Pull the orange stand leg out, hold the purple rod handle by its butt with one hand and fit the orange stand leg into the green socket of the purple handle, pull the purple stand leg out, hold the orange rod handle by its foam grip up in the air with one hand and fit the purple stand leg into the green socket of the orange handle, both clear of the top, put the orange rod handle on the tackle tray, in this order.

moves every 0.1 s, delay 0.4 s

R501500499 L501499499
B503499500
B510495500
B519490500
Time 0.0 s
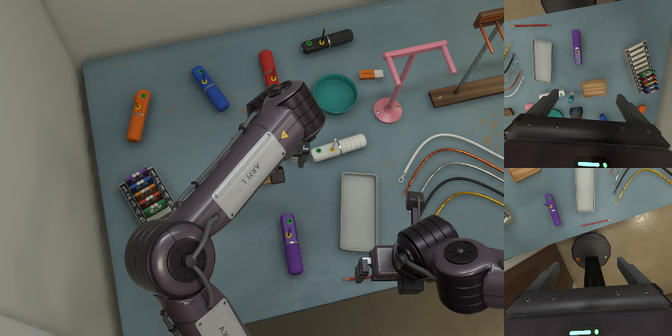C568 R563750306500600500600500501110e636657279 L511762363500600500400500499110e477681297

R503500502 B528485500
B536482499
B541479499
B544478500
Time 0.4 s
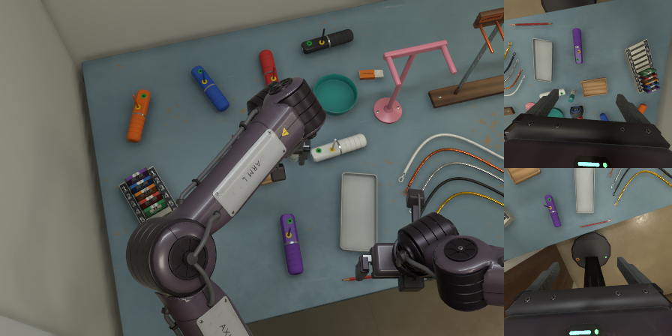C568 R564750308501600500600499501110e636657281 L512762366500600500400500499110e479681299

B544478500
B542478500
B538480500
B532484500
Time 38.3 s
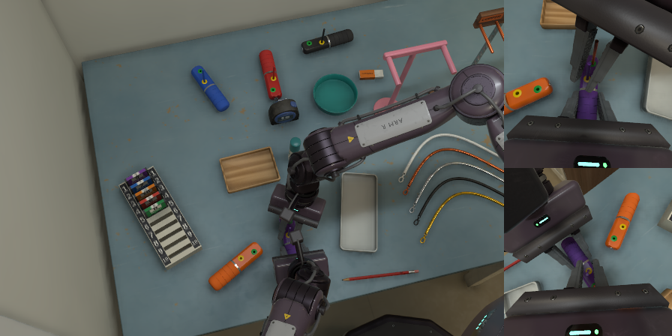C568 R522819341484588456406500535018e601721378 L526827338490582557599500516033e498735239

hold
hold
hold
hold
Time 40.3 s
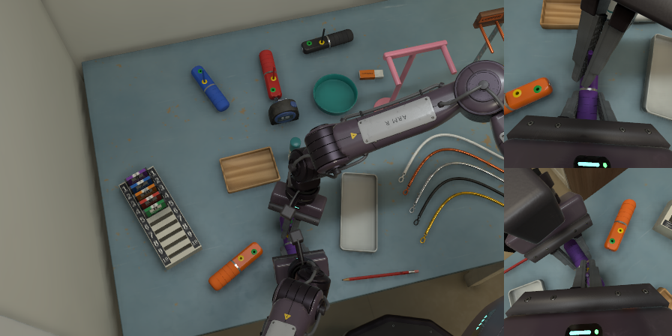C568 R522814341484588456406500534004e602719378 L526827338490582557599500516033e498735239

Re496496497 L500498499
hold
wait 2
R501499499 L501499499500500500514
R501496499 L501495498
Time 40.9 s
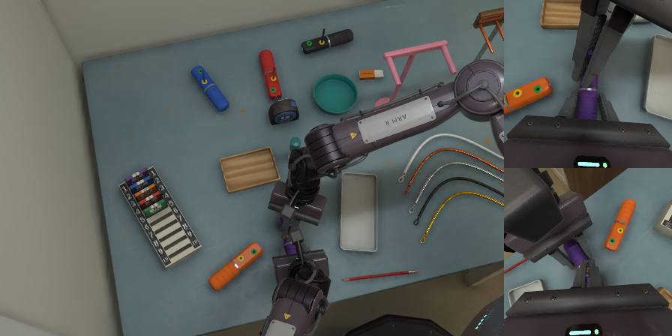C568 R522815341484588456406500534004e602718378 L526827338490582557599500516046e498735239

R501492499 L501488495e499490499
R501487499 L502480491e497486494
R500481499 L502473489
R501475499 L502465489
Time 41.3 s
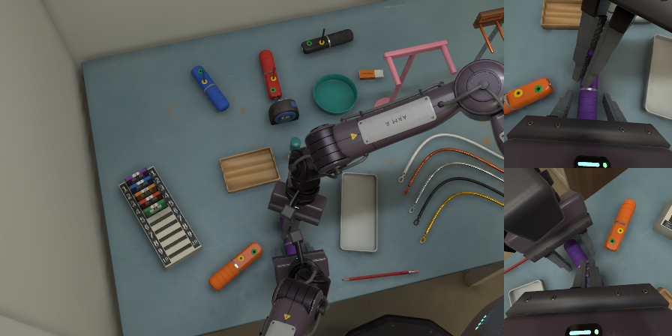C568 R522814341484588456406500534004e602718378 L526827337490582557599500516063e498735239

R502470499500501499500 L500459489500501500500
R504467499501503499500 L494461491500506500500
R507464499502504499500 L486468492500511500500
R510464499502507499500 L475478492499518500500
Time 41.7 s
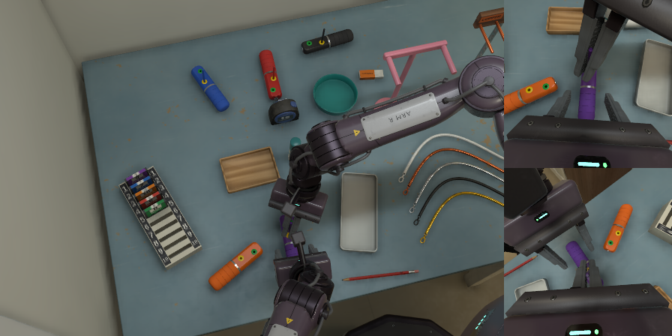C568 R522809341483588456406500534004e604715378 L526818334490582557599500516063e497729235

R512464498503509498500 L466486491499524500500
R515464498504511497500e518482502 L459494490500529500500
R518465498504513497500e518481500 L455498488500532500500
R519465498504513497500 L454500486500532500500
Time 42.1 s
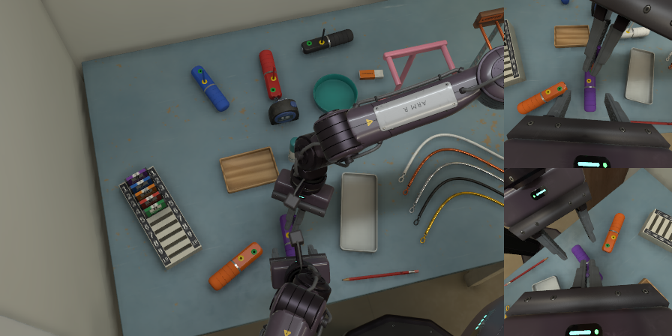C568 R523795341483589458408500538004e608708379 L523802330495582557600500508063e496721226

R519465499504513497500 L456501487500531500500
R518468499503512497500 L463507489500528500500
R516473499503510497500 L470512491500523500500
R512479499502508497500 L480518493500515500500
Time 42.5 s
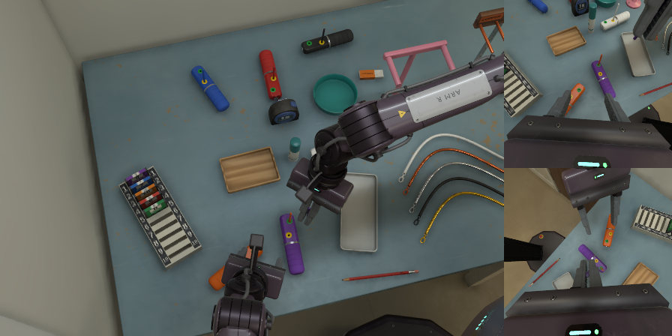C568 R530779340479592466416500554004e618700381 L505799326519582553594500465063e496717217

R509484499502506498500 L489520496500508500500
R506490498501504499500 L496519497500504500500
R504496499 L500515498
L501508499
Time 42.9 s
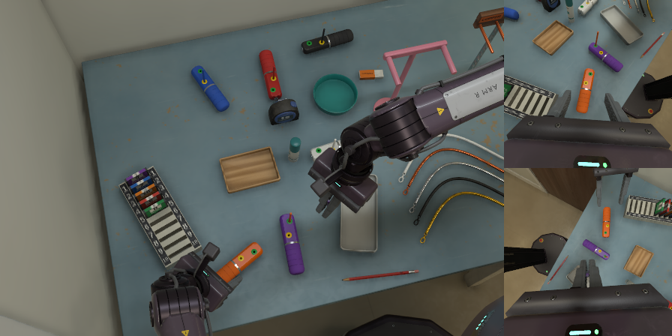C568 R536766340477594475426500567004e625695380 L489801321538582542574500433063e496715228

L502503500
hold
hold
L501499499
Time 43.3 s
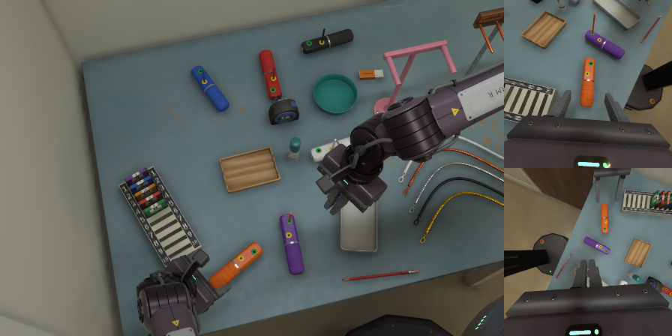C568 R540760340478595479432500573004e627693380 L484810319544582538565500424063e497718234

hold
hold
hold
L502505500500500500496
L504511502
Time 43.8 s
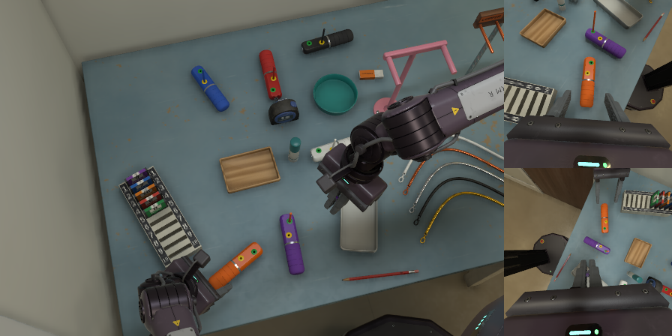C568 R540760340478595478432500573004e627693380 L484811319543582538565500424063e497719234

L507520504
L509526506
L510526507
L509521506500500501500
L506513504
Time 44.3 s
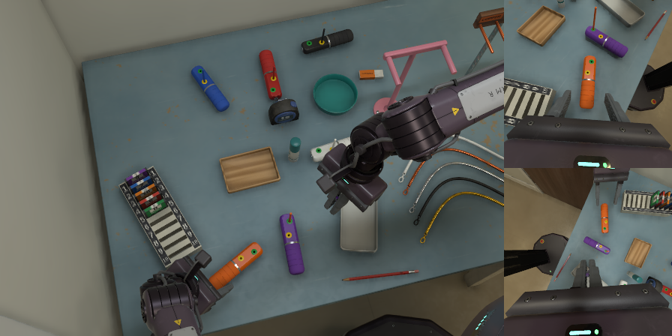C568 R540760340478595478432500573004e627693380 L485815320543582538565500424063e497720235

L504506502500500500460
L502503500500500500460
L501502499500500500460
L501501499500500500465
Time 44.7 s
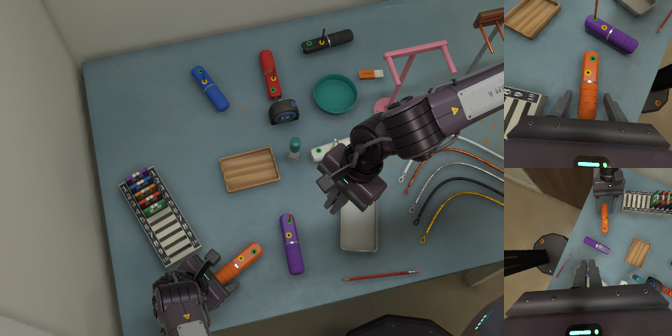C568 R540760340478595478432500573004e627693380 L489826323543582537565500424059e497727239

hold
R500500499
hold
hold
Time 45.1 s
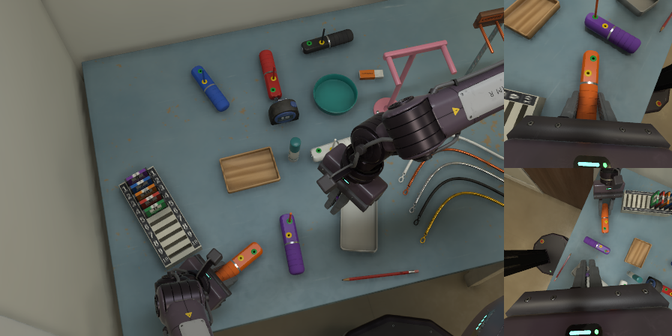C568 R540760340477595478432500573004e627693380 L489827324544582537565500424034e498729241

R500500498 L501498499
R499500498 L501493499
R498501496 L501483499
R497502494501500500500 L501474498
R496502493 L502465498
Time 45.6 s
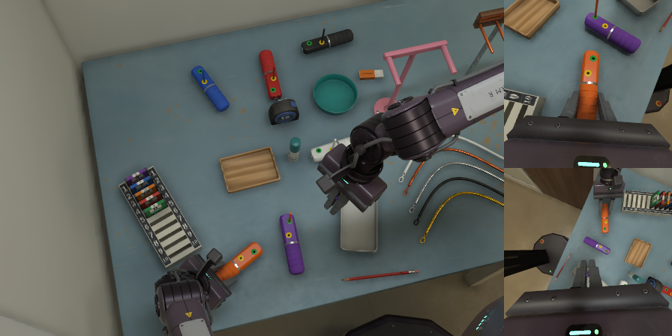C568 R540760340478595478432500573004e626693380 L489827324544582537565500424033e498729241

R495503493e491497497 L505459499501500500500
R495503493 L512459497502499498500
R495503493 L521462495503499497500
R494503493 L532468493504499495500
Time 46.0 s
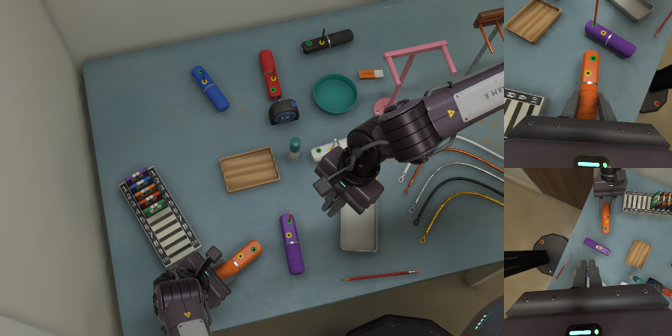C568 R538761339478595479431500573004e625693379 L489820324543582537565500424033e497724238

R494504492 L540473492505498494500
R493505492 L541479491505497494500
R493506492 L537484492504498494500
R492509491 L527489494503499495500
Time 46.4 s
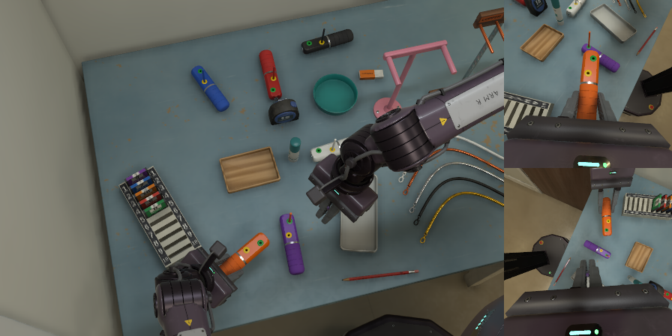C568 R535763336478595479432500573004e621692378 L494803323544580540566501425033e496716229

R490512490 L517493497502499497500e501500493
R488514489 L509497499
R489515489 L503499499
R492514491
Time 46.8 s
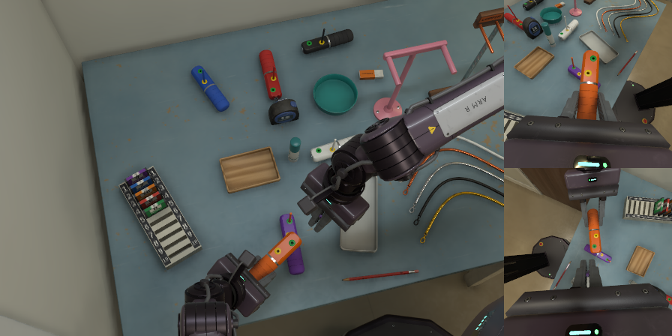C568 R532765332478595479431500573004e616692377 L511793319549573547569500428033e496717215

R495512493500500501500
R498509496 L502499500
R501506499
R502503500
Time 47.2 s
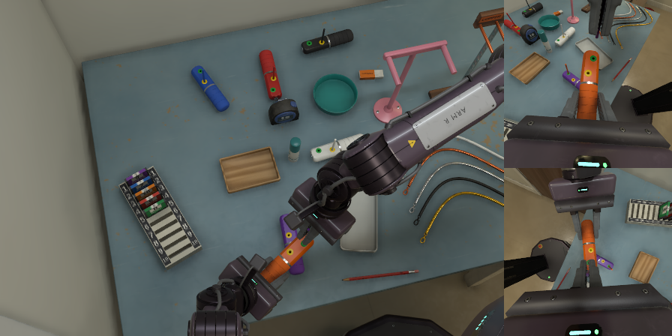C568 R527771328478595479431500573004e609695375 L516792319551571549570500428033e497717212

R502502500
hold
hold
hold
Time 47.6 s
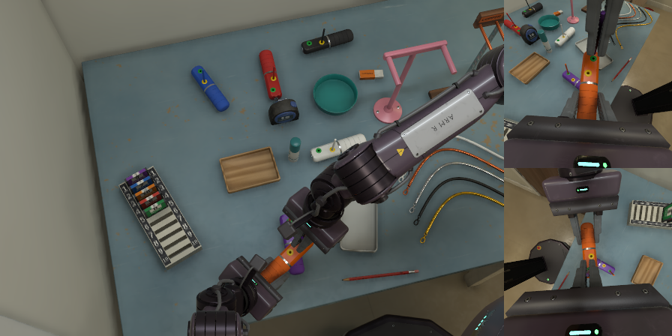C568 R525776326477595479432500573004e606697375 L516792319551571549570500428033e497717212

hold
hold
hold
R502499501
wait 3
R501502500
